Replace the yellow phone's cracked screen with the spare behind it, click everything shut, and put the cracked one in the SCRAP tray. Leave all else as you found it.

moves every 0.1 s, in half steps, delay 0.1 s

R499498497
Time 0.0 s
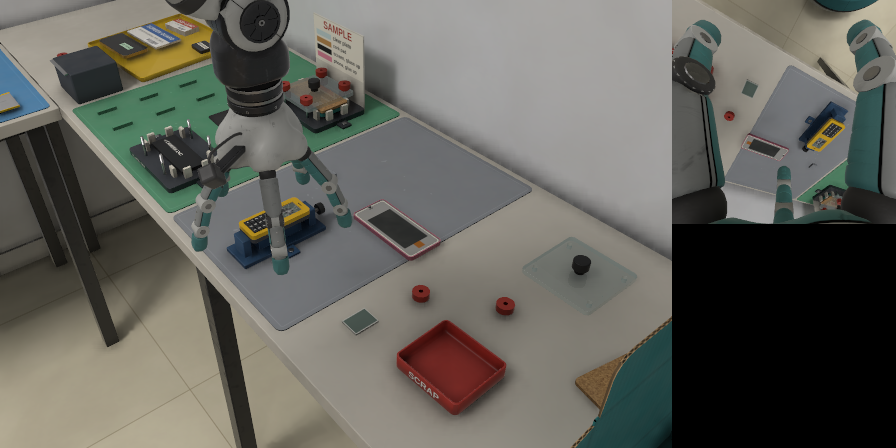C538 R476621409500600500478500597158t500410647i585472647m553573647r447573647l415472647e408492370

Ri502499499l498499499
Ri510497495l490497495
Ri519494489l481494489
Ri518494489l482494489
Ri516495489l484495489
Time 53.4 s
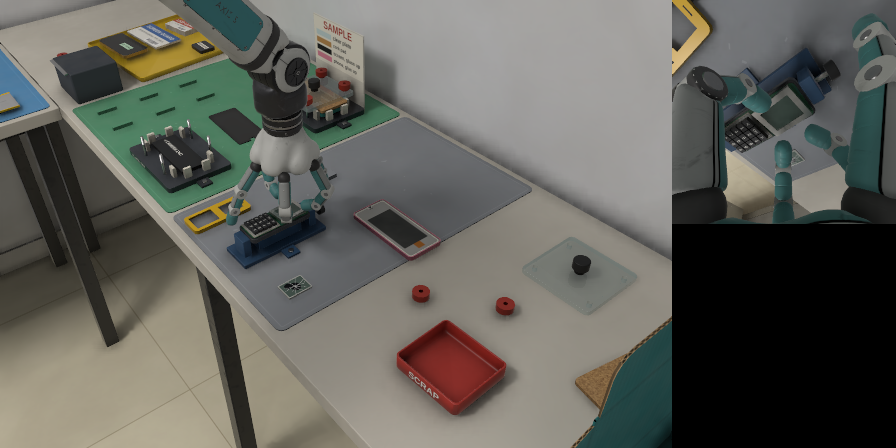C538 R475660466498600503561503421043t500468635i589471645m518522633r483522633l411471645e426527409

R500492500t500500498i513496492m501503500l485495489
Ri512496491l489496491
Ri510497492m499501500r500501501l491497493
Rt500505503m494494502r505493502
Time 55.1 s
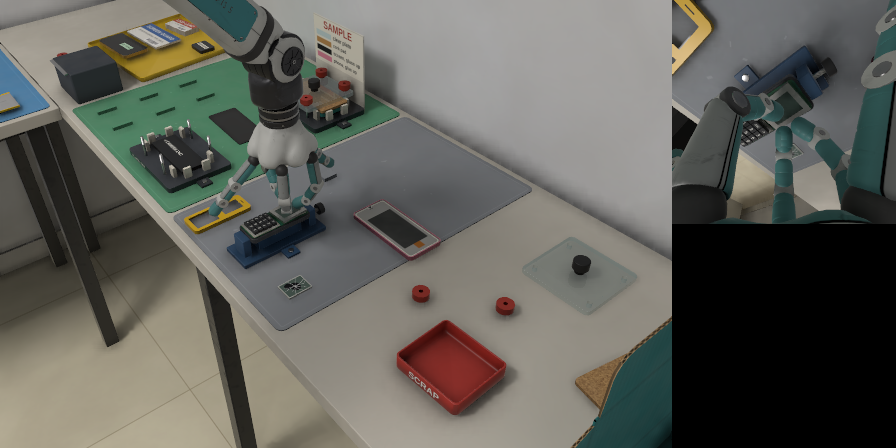C538 R474658466500600500561500421017t500485642i609465633m510514644r490514644l388463630e425526409

R497498497t500496504m501502502
R497500497t500496503
R497502497502500501500
R498504499
R499504497
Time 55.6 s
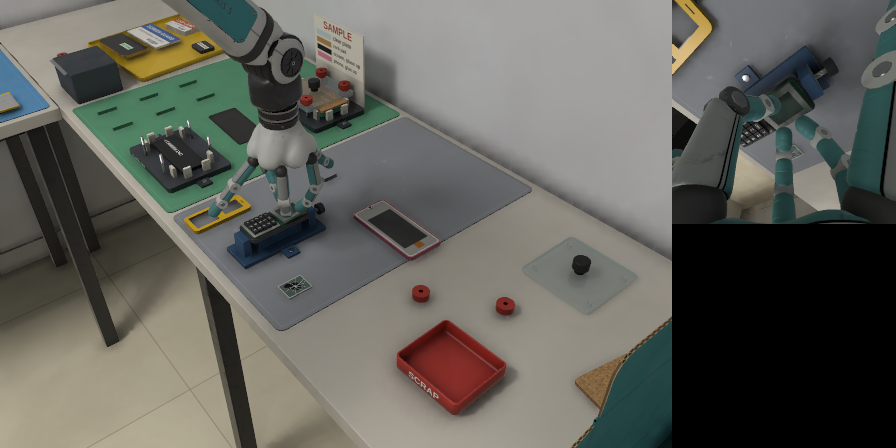C538 R474658466500600500561500421024t500480646i609465633m512516647r488516647l388463630e425526409

R499504497
R499504497500508500500
R499504497500514500500
R497508497500510500500m501501500r500501500
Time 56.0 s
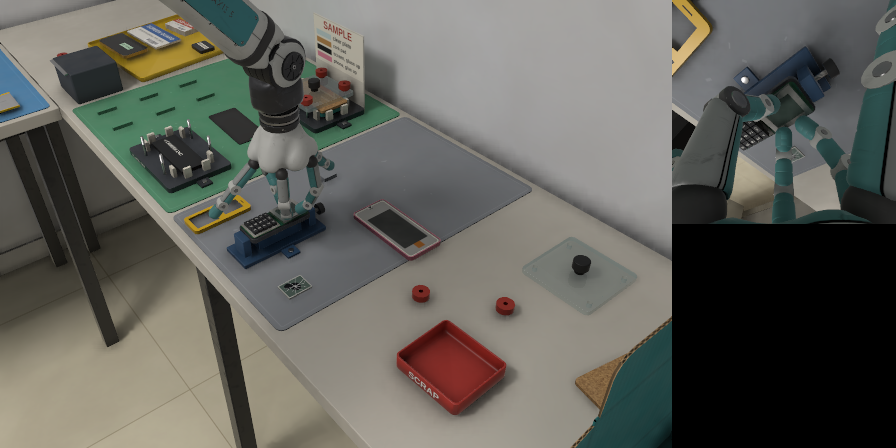C538 R474659466500600501559501419024t500480646i609465633m512516646r488516647l388463630e425527409

R495512496t500499501
R495518496m501502501r499502501
R495524496t500498501m501503501
R496526494t500497502m501503502r498501502
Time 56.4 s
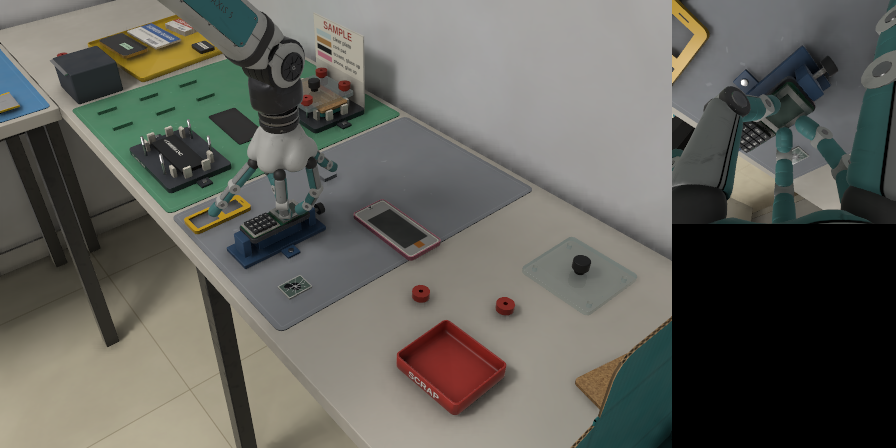C538 R474660466500600501556501417024t500481646i609465633m512516646r488517646l388463630e425527409

R494530493
hold
R496528494
R496518494
R497508497
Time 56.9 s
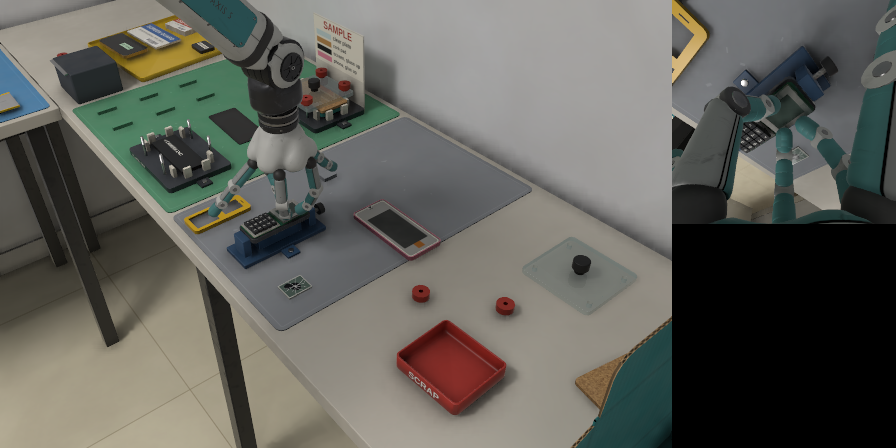C538 R474660466500600501556501417024t500481646i609465633m512516646r488517646l388463630e426528409

R497500497
R497492497t500498500i501500499m500500501r500500501
R497490497t500497500
R499490497t500500499m500499499r500499499
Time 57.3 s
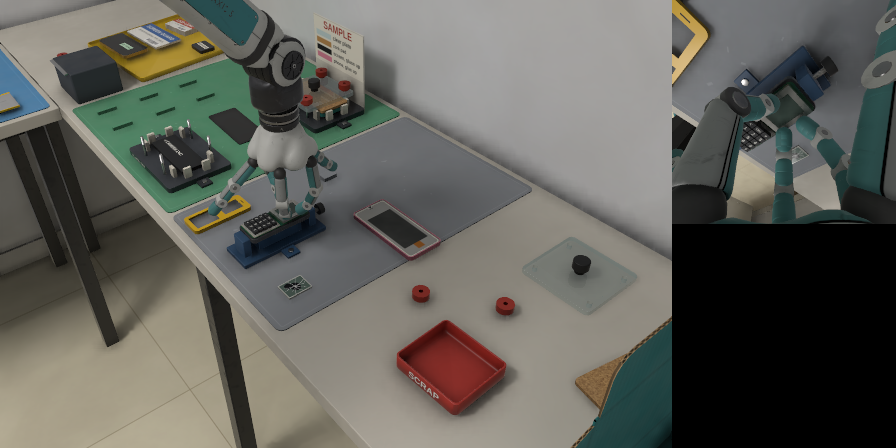C538 R474659466500600500556500417027t500479647i609465633m512518647r487517647l388463630e425527409

R499492497r500499499
Rt500501500
Rt500501500
Ri503499497
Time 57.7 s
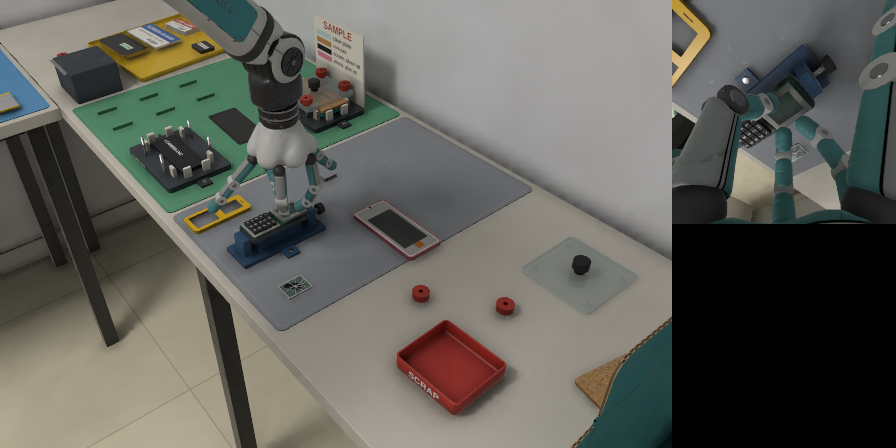C538 R474658466500600500556500417025t500479647i607465634m512516646r488516647l388463630e425526409

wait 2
R499500497500492500500
R499500497500486500500
R499502497500490500500
R499502497
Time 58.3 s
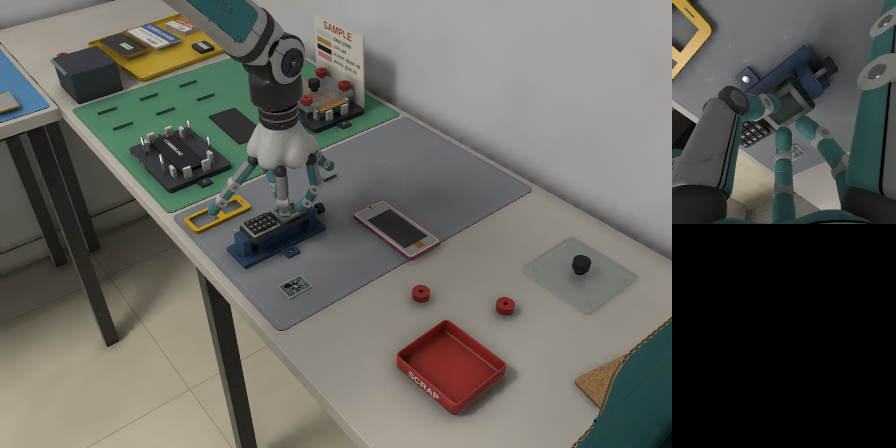C538 R474658466500600500560500420025t500479647i606466635m512517646r488516647l388463630e425526409

R499504497
R499504497
R499504497500502500500
R499504497500504500500r500501500
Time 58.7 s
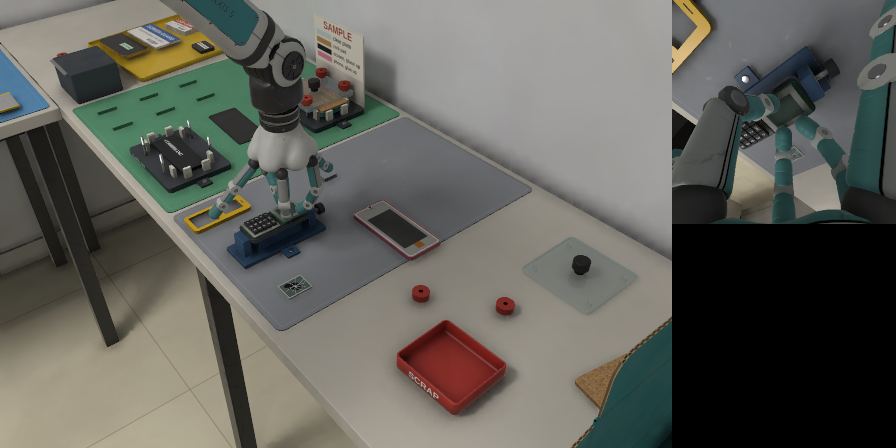C538 R474659466500600500561500421025t500479647i606466635m512517646r488516646l388463630e425527409

R497510497
R497516497m500500501r501502501
R495524496t500501501
R496530494m500499502r501502502
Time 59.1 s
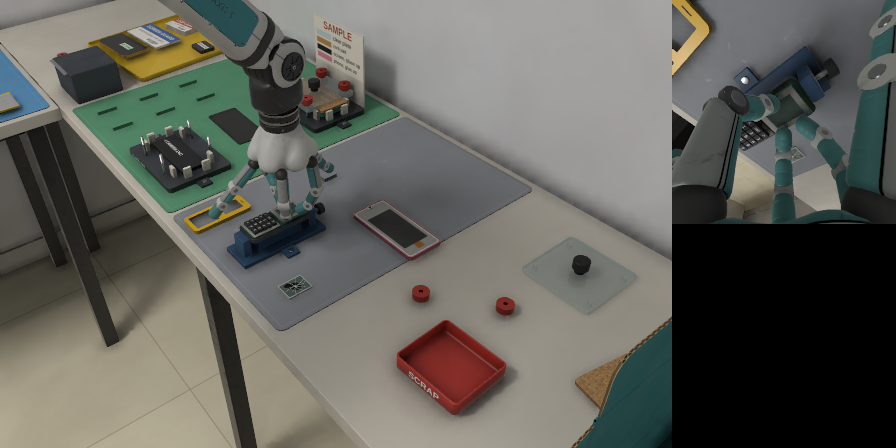C538 R474660466500600500560500420025t500480646i606466635m512517646r488516646l388463630e426527409

R496534494t500500502
R496536494
Rt500499500i501500499m501500500r501500500
R496536494t500498499m501499499
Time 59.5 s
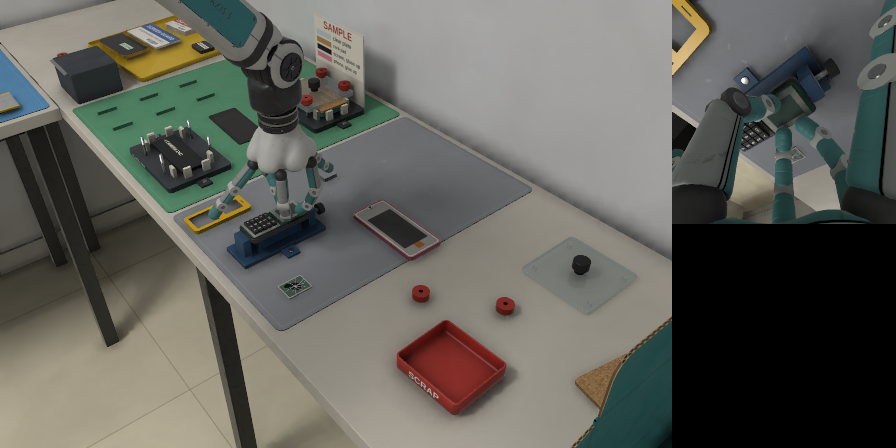C538 R474660466500600501560500420024t500480647i606466635m511517647r488516647l388463630e426528410

R498524495r501501500
R499510497t500498499m502499499
R499498497t500499501m502499501
R499490497r502503502
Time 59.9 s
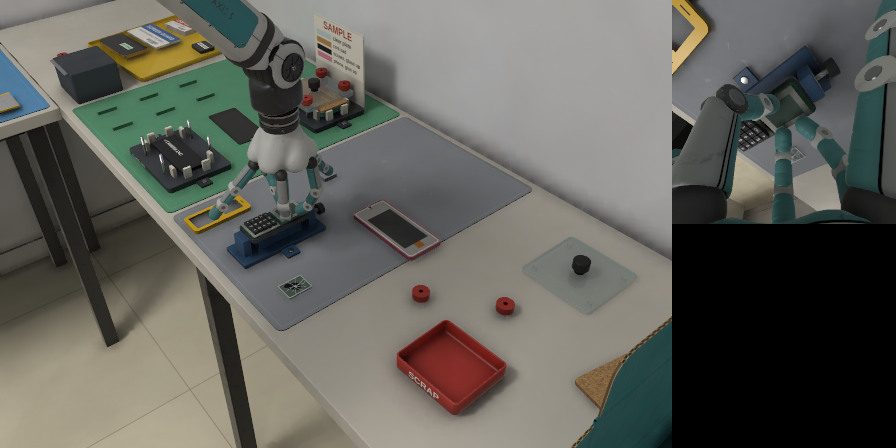C538 R474660466500600500560500420025t500479646i604467637m512516646r488516646l388463630e426528409

R499486497t500501501m500500501r502503502
R497486497m499501500r500500501
Rm498501500r499498499
hold
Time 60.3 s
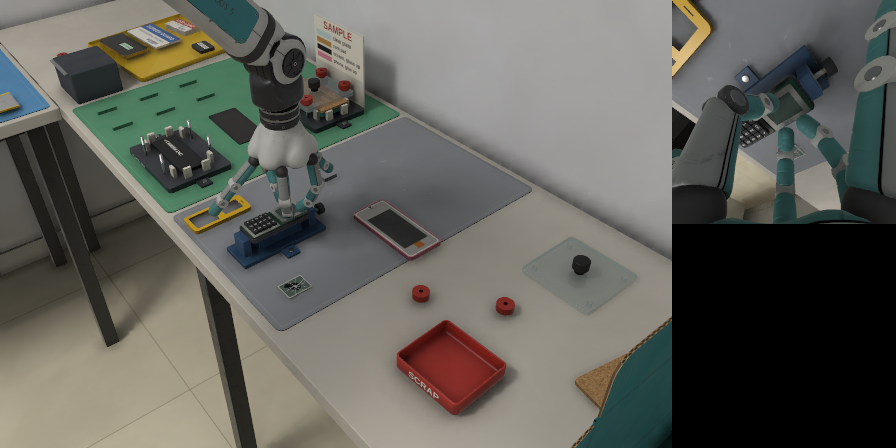C538 R474658466500600500560500420027t500479647i604467637m514516647r489519648l388463630e425526409

hold
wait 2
Rt500498493i511496490m505507488r494507488l499500499
R498494499t500490486m508510489r492511489
R491488500t500486490i509497492m509513493r491513493
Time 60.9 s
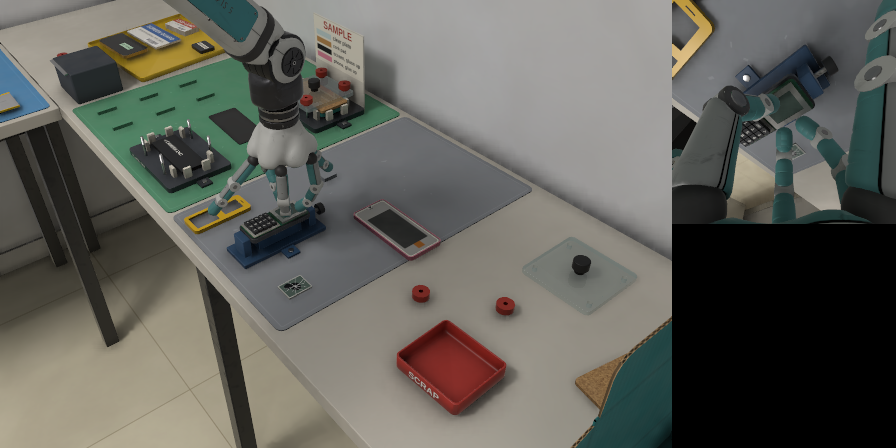C538 R474658466500600500560500420025t500479645i605466636m512517645r488517644l388463630e425526409

R481484505t500485499i504499496m508511501r492511501
R454490515t500490505m505507504r495507504
R430496526
R411498533
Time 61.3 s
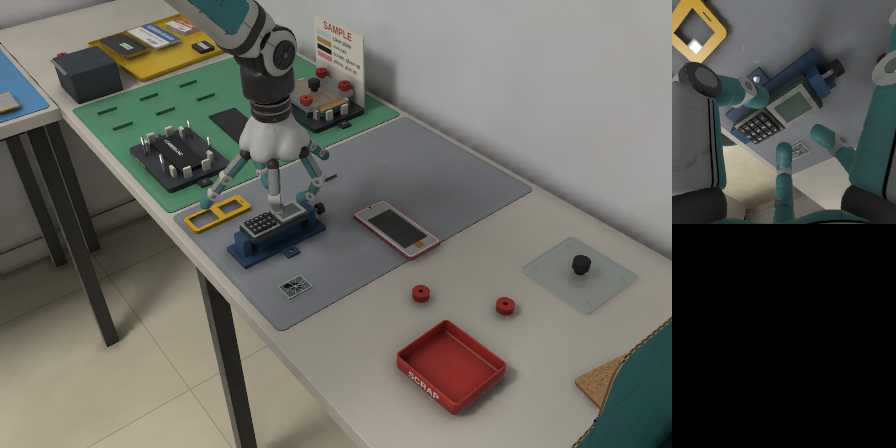C538 R471656467500600500560500420055t500465638i613464629m521529638r479529638l387463629e422524409

R402500534500498500500
R407506534
R419516530
R446536518
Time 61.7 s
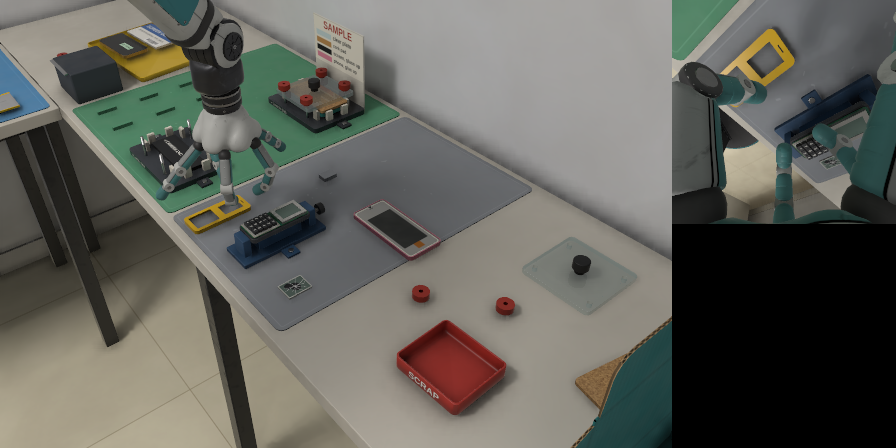C538 R450656476500600500560500420061t500462641i613464629m522531640r477531640l387463629e413521414

R473550508
R488544502
R496528498
R499514497
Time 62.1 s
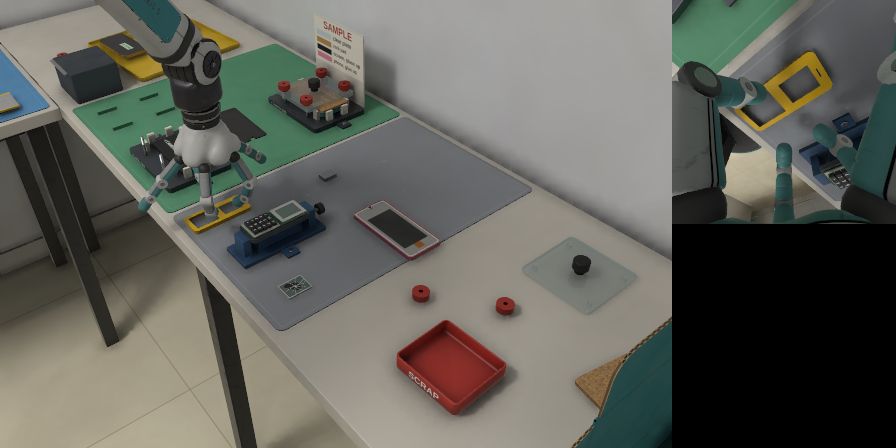C538 R442665479500600500560500420061t500462640i613464629m522531640r477531640l387463629e411526419

R499506497
hold
hold
hold
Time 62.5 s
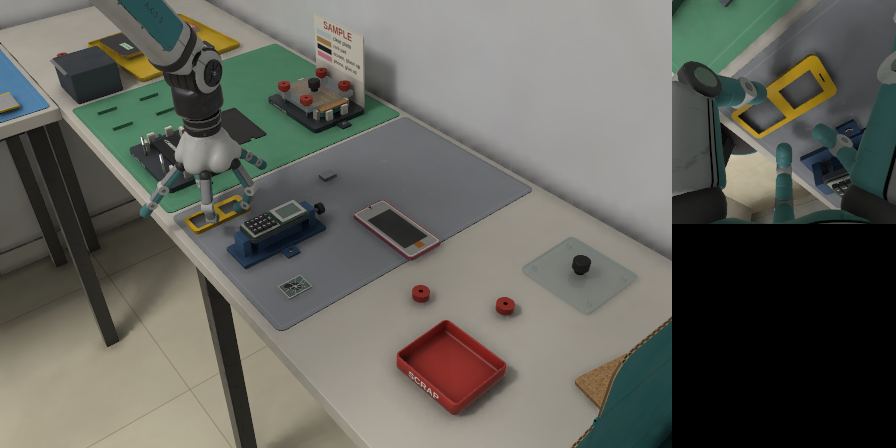C538 R442668479500600500560500420061t500462640i613464629m522531640r477531640l387463629e411528419

R498510499500496500500
R497520503500494500500
R497522503
R498516499
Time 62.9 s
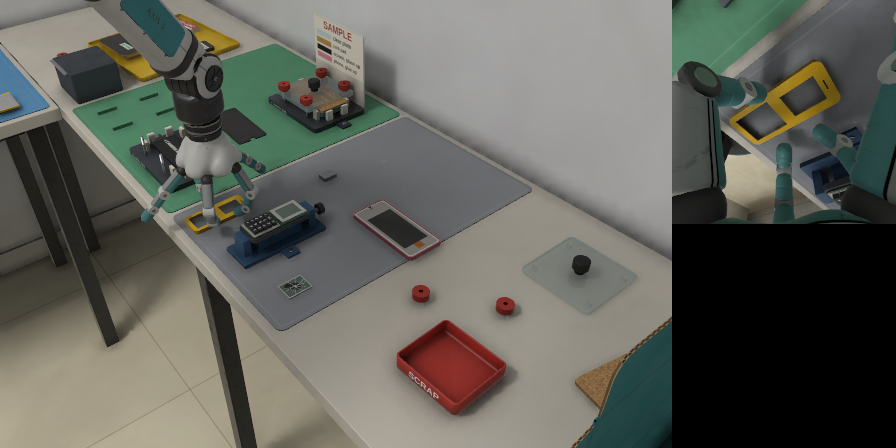C538 R442671480500600500562500422061t500462640i613464629m522531640r477531640l387463629e412530420

R499510497
R499504497
hold
hold
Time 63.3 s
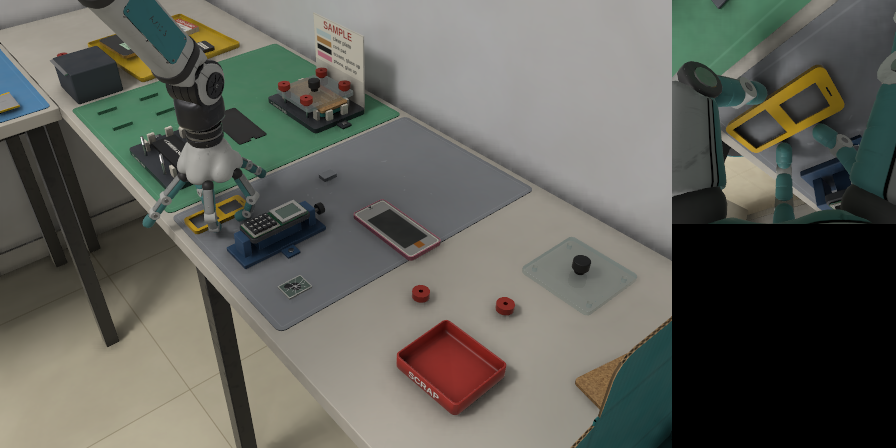C538 R442673480500600500562500422061t500462640i613464629m522531640r477531640l387463629e412532421

hold
R499500497t500504495m498497496r502497496
R499502497t500507492m496494492r504494492
R498504499t500504494m495492493r506492493
R498504499m498497496r502496496
R499504497m498497498r502497498
